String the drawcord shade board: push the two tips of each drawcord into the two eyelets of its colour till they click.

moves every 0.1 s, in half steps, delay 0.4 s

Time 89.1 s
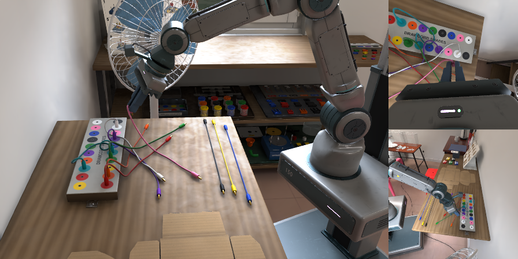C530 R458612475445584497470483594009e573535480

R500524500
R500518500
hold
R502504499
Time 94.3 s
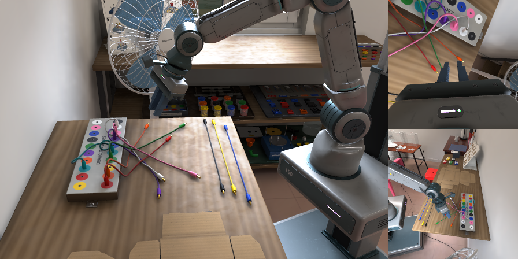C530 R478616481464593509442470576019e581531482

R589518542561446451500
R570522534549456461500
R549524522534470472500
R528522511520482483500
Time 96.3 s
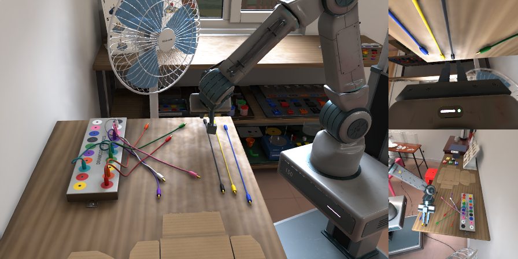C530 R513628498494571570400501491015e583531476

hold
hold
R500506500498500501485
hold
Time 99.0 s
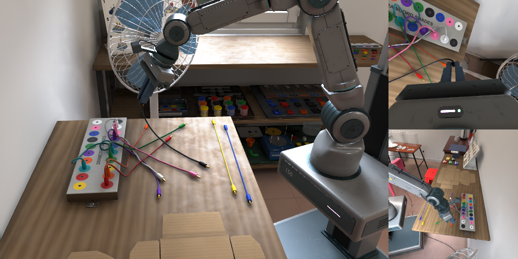C530 R463612490452588501460477589009e575534485

R493530497
R502524499
R502516499500500500500
R500510500
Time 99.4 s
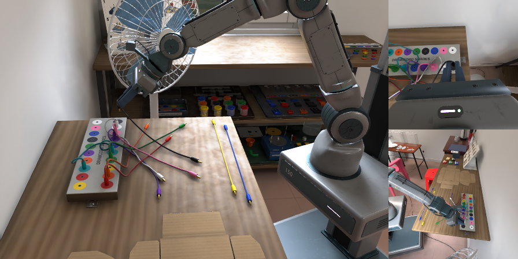C530 R449615487431573494489498599009e569536488

hold
hold
hold
hold
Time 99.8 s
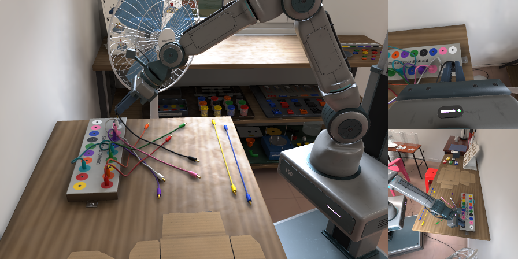C530 R448620487430571493491500600009e567538489

hold
R502506499
R502508499498500501500
R500510500
R498508501
R499510498
R500510500
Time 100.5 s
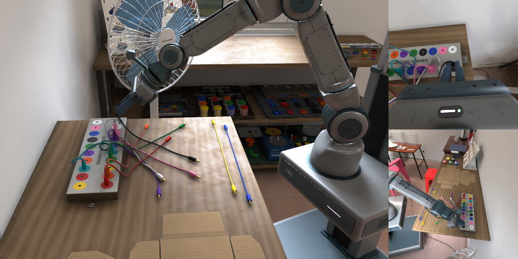C530 R448621487430571493491500600009e567538489

R500512500
R500514500501498497500
R500514500
R500510500499500498500
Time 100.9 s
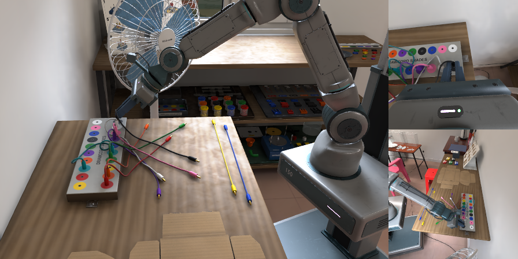C530 R448623487430571493491501600009e566538490

hold
hold
R500514500500500496500
R500520500
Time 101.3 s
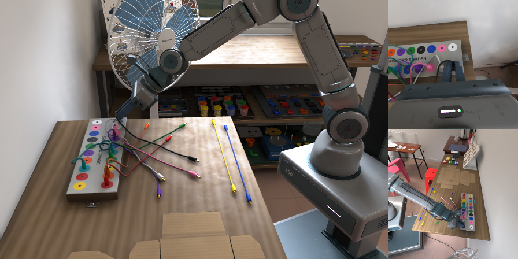C530 R448624487430571492490501599009e565539491

R502526499501500495500
R502530499
R502530499500500493500
R502524499
hold
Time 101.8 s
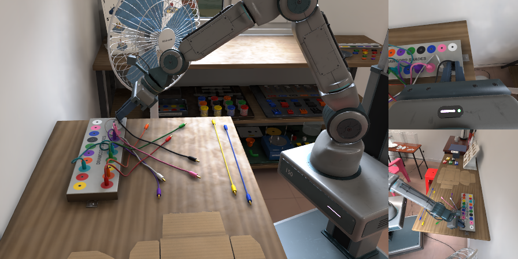C530 R448624487430571492490501600009e565539491

R502522499
R502514499500500496500
R500506500501500497500
R500500500499498498500
R500498500500498500500
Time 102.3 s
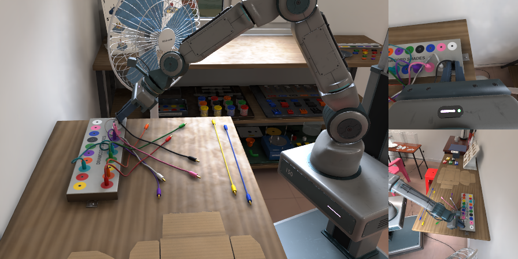C530 R448626487429571493491501600009e565539491

R499496498
hold
hold
R500496500498500501510
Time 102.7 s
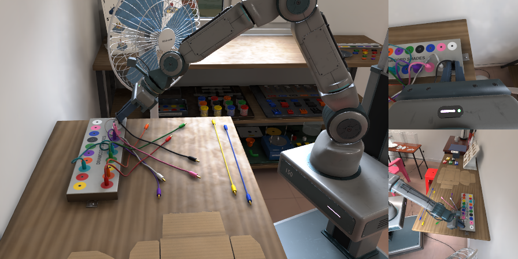C530 R448626487430571492490501600009e565539492

hold
hold
hold
hold
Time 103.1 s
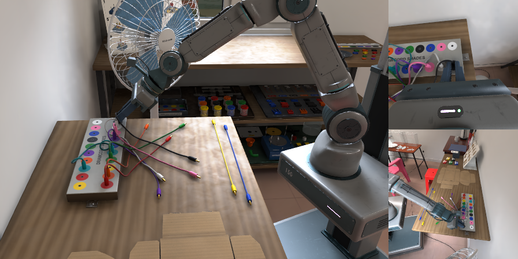C530 R448626487430571492490501599009e565539491

R504496500
R512488500
R519480500
R525474499499502498500
R539472488495508491500
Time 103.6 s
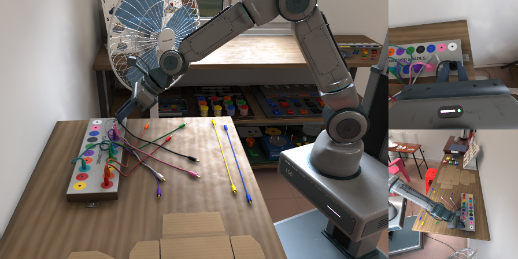C530 R448625487430571492490501599019e565539492

R557470470487516482500
R574476445477526470500
R586484429469536460500
R597492413461544451500
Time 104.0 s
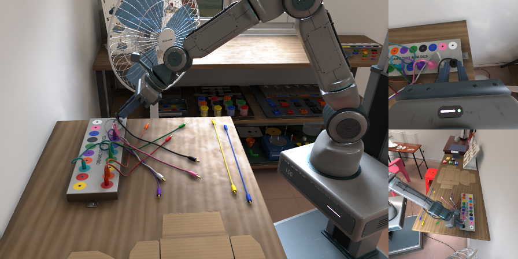C530 R451622487430571492491502600019e569537491

R605498403457550444500
R610502396454552439500
R614502391451554439500
R615502390451554439500
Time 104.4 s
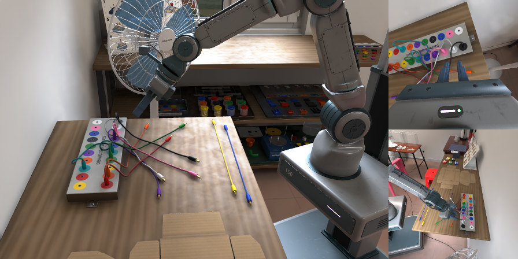C530 R465617477443582491509517598019e579532481

R617502389451554439500
R614504391451554439500
R610504393452552440500
R604506401455548445500
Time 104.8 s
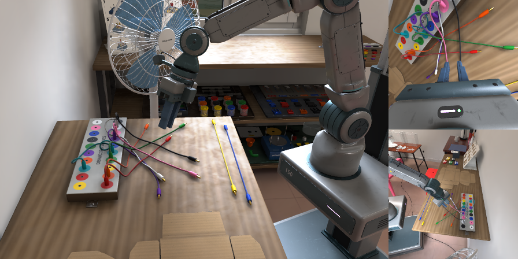C530 R487616456473594478553534577019e585530477

R594510412460542450535
R572514430469534460500
R551520450476524472500
R530522472486514485500
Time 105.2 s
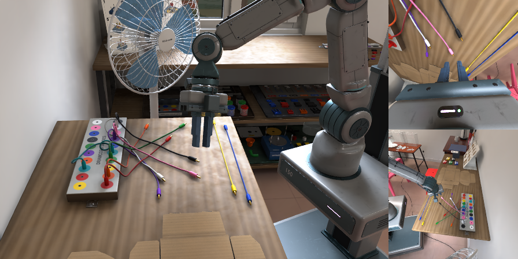C530 R511617433498587451589523539019e590529477

R512522488493506493500
R502520496
R500520500
R500514500
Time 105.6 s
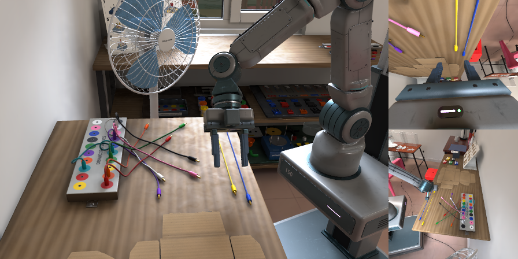C530 R526619418506573432599502511054e593528477

R500510500
hold
hold
hold
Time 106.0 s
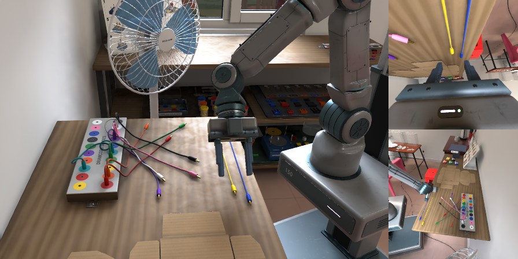C530 R528624417507571430600499509054e591528476

R498506501500500500465
R499512503500498500500
R499520503
R499522503501498502500
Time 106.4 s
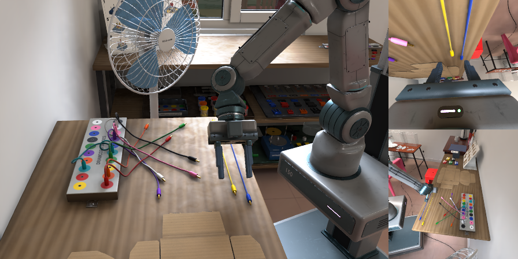C530 R528625417507571430600499509054e590529476

R498524501
R500524500
R500522500
R501516502
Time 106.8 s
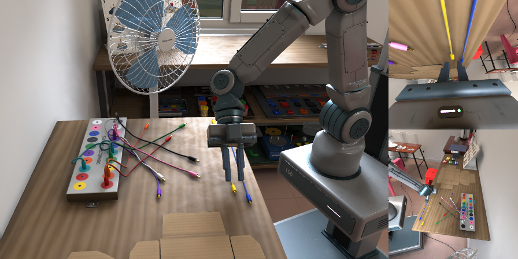C530 R528628417507571430600499510019e589529476

hold
hold
R500506500502500499481
hold
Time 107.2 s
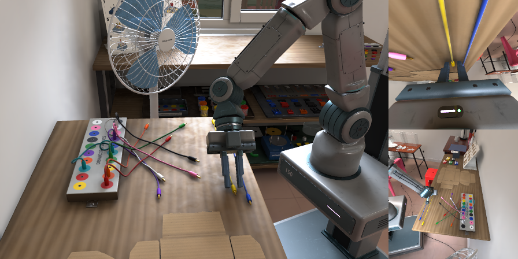C530 R527632417507571430599500510019e586530475

hold
hold
hold
hold
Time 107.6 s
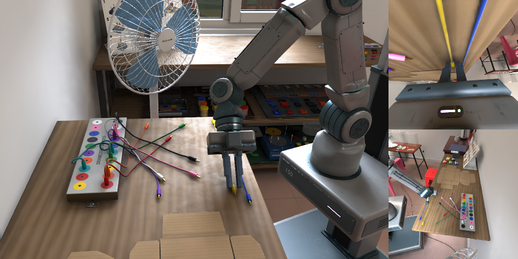C530 R528632417508571430599500510009e585530474

hold
R497500499
R496494500501500502500
R491482501503496505500
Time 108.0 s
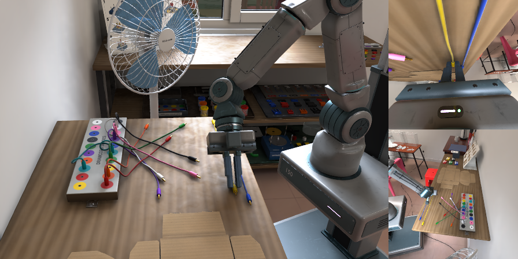C530 R528632417508571430599499511008e585530474

R483470503508492509500
R459462506517482520500
R435458509526470531500
R410456513536458544500
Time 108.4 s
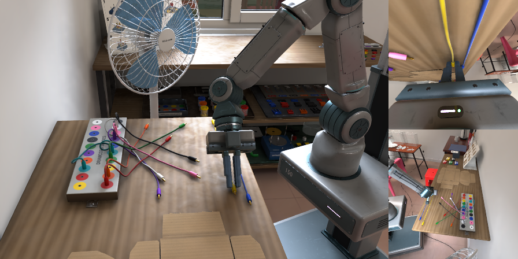C530 R527632418507571430599500511008e586530475

R393456516543452556500
R381456516547446562500
R375458518551444565500
R372466520552442566500
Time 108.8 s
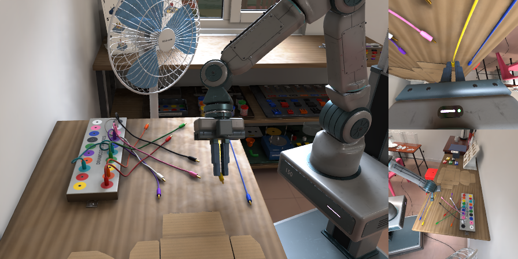C530 R517624419505582442595514528008e587530474

R373472519552440566500
R376484519552442566500
R380492519551444565500
R390504516545448559500
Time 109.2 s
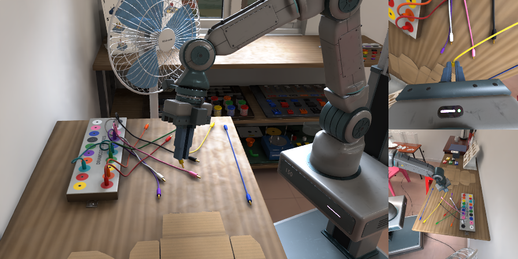C530 R493615423483594472565532569009e582532469

R405512513541454552500
R427520512531464540500
R451526509521476527500
R475530506511488514500
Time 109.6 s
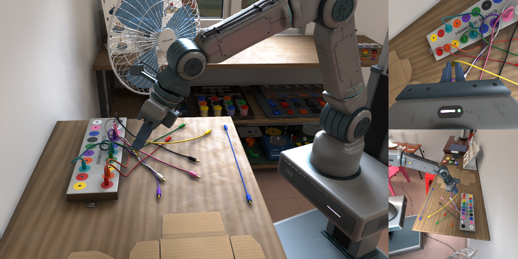C530 R467612427449585491517520597009e577535463

R492528502
R501524502
R501518502500500500500
hold
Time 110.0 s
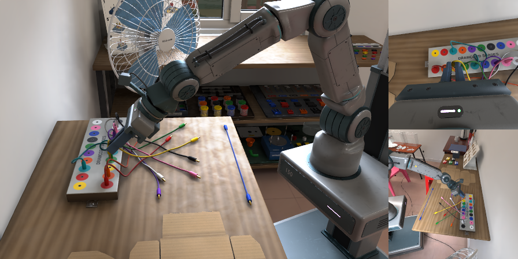C530 R454616429431572494492501600009e572539459

R500504500
hold
hold
hold
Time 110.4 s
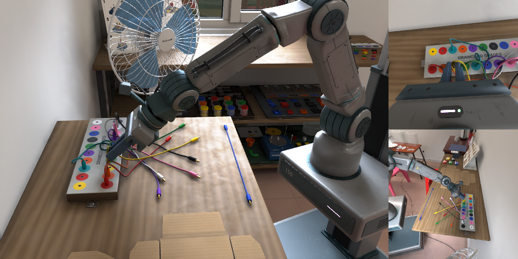C530 R453620430430571494491500600009e571540456

R500504500
R500508500501500502500
R500510500
R500510500
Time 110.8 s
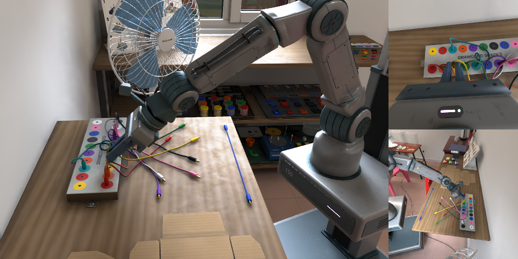C530 R453621430430571494491500600009e570541456

R499510503
R501510502
R501512502502500499500
R500516500
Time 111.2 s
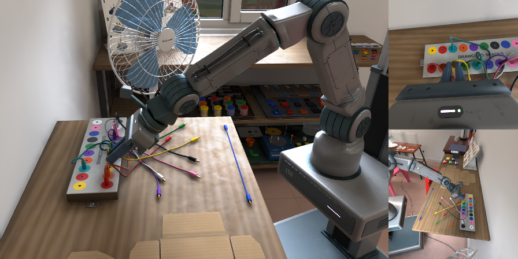C530 R453622429429570494491499600009e570541455

hold
R501508502501500497500
hold
hold
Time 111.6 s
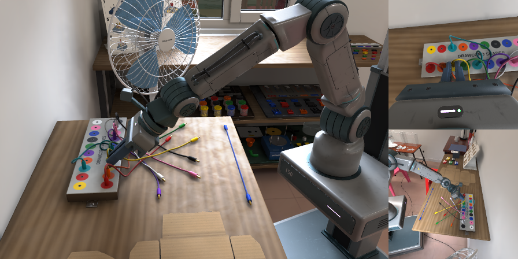C530 R453624430429570494490499600008e570542454

R501514502
R501520502
R501526502501500495500
R501530502502500492500
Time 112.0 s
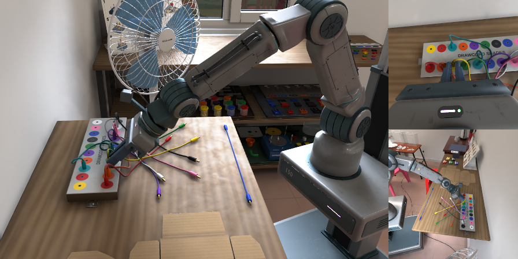C530 R453624430429570494490499600008e570542454

R500524500
R500524500
hold
hold
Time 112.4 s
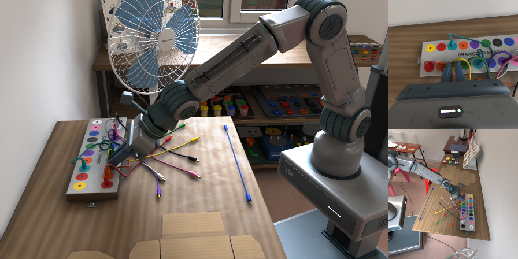C530 R453626430429571494490499600008e569542454

R500516500502500496500
R500506500502500499500
R498502501
R498498501500500500500
R498496501
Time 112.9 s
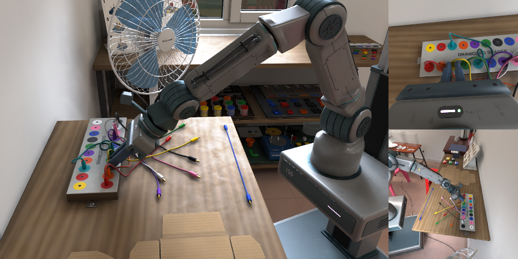C530 R453626430429571494490499600008e569542454

hold
hold
R498496501501500502511
hold
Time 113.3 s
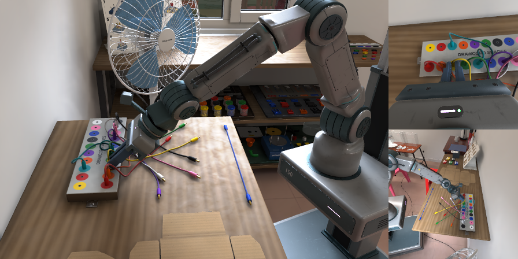C530 R453626430429571494490499599008e569542454

hold
hold
R504496500
R508486502
R513472502
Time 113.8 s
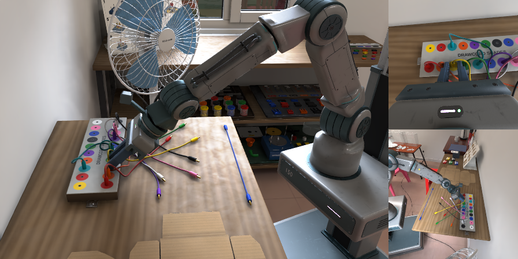C530 R453625430429570494490498599019e569542454

R518458503
R520450518
R516446546
R503450585499500498500
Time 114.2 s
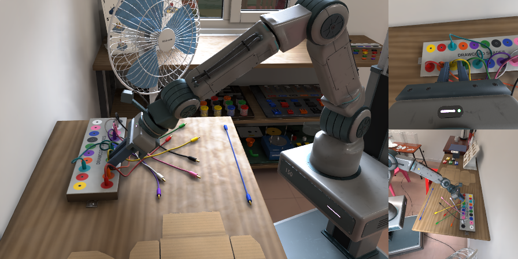C530 R454624430429570494490498599019e571541454

R490458621
R476472646497502499500
R468488655
R466504640
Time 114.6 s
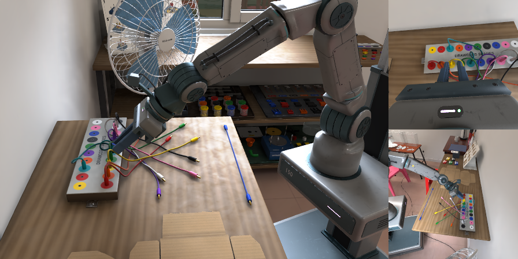C530 R457614434429570494490498599019e576537460

R468514616
R474524577
R480530536
R486532508
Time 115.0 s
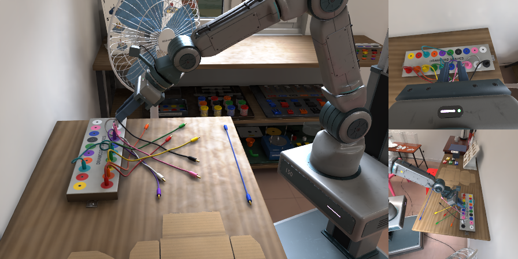C530 R454608461429571494491500600019e576534477

R489532497
R491528501
R493522500
R496510500
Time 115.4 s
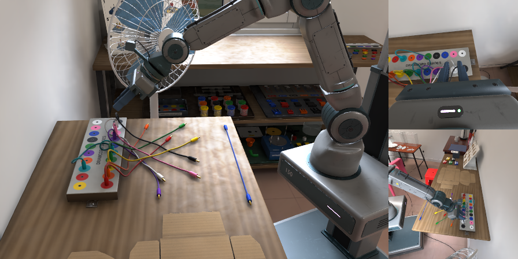C530 R448613479430571493491500600019e571536487

R499504498
hold
hold
hold
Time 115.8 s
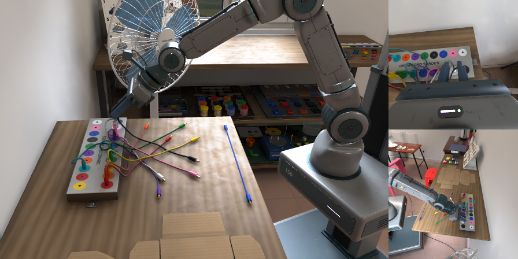C530 R446618478429571493491500600019e567538487

R501504502499500498495
R501506502
hold
hold
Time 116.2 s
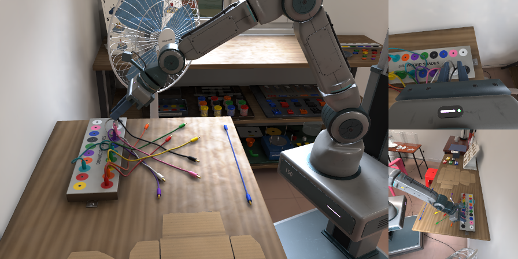C530 R446619478429571494491500600019e567538487

R500500500500500500486
hold
hold
R500504500
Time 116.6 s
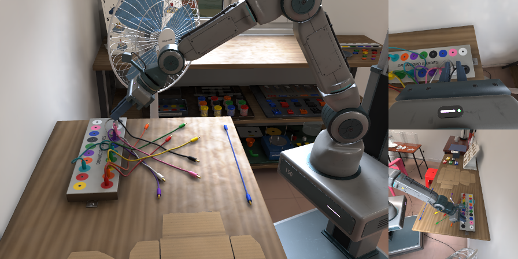C530 R446620478430571493491500600014e566538487

R500510500
R500522500501498497500
R500532500501498495500
R500536500500500493500
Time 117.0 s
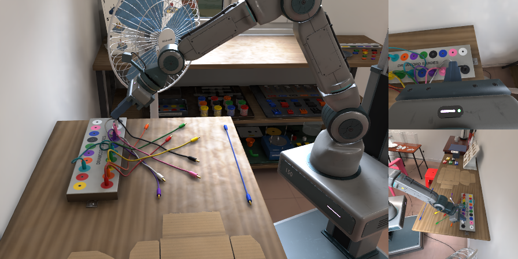C530 R446620479430571493491500600000e566538488

R502536499
hold
hold
R503522498500500493500
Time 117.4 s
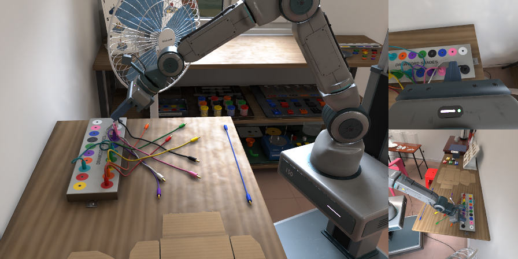C530 R446621479430571493490500600000e565539488

R502512499500500496500
R502508499
hold
hold
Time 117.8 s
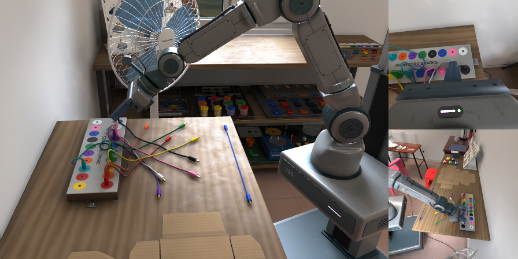C530 R446621479429570493490500600000e565539488

hold
R502514499501500497500
R502514499501500497519
hold
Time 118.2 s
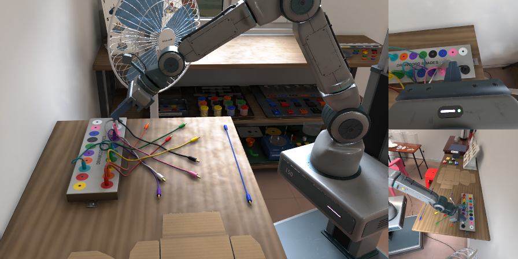C530 R446621479429571493490500600000e566539488

hold
hold
R499512510
R504508510
R509502511
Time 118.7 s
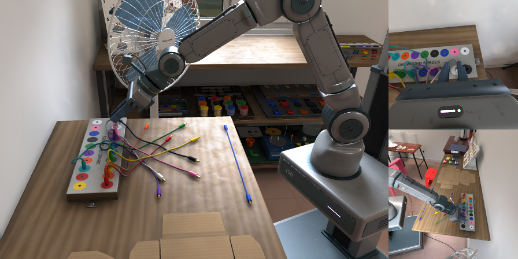C530 R446621477429571493490500599018e566539487

R516492511
R526480512502500496500
R548468506513490490500
R572470507525478480500
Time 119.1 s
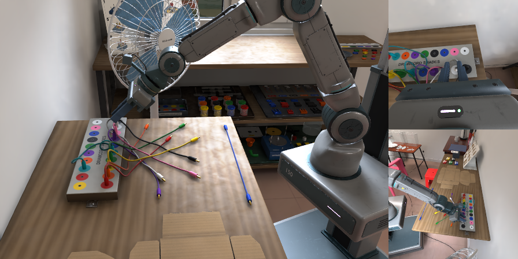C530 R447620477430571492490500599018e566538488

R598476511540464466500
R616484514553452456500
R629492515562442448500
R635498518568436442500
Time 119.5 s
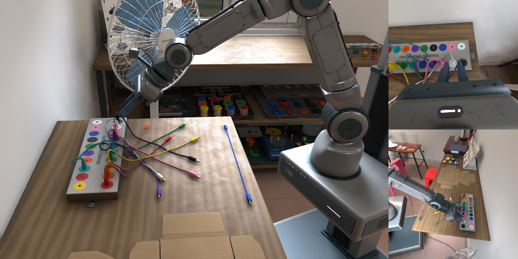C530 R454616480434575494486495599019e571535488

R641502520571436440500
R641504520574434441500
R641508520572436442500
R636512520570438441535
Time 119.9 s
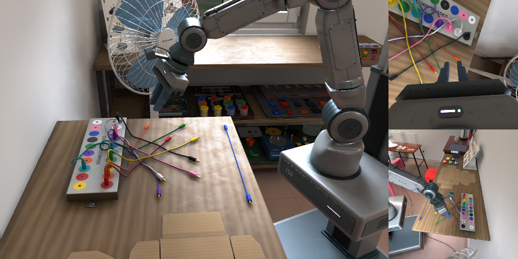C530 R479613482461592507447471580019e583530486

R624520518564444447500
R605526515555452455500
R577530511539466467500
R548530506525478480500
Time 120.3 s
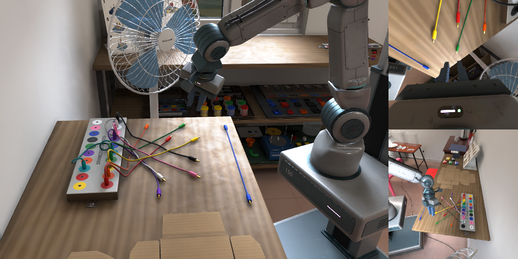C530 R508614486488590543408474530019e592528482

R523532503513490490500
R507530500504496495500
R500522500
R500514500
